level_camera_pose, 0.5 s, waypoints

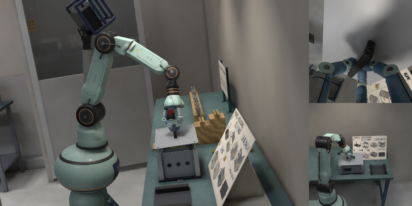R 19 578 1789, -6 91 -40, 100 4 -6, 8, tips 0 -17 147, 6 7 143, -6 7 143. Base. Camera 1636, -3 24 97, 99 13 0
R505645697494591460600504494008t500500500i500500500m500500500 B500500500

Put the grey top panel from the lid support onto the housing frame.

R505647697490591459599508492000t500516491i490490492m509491493
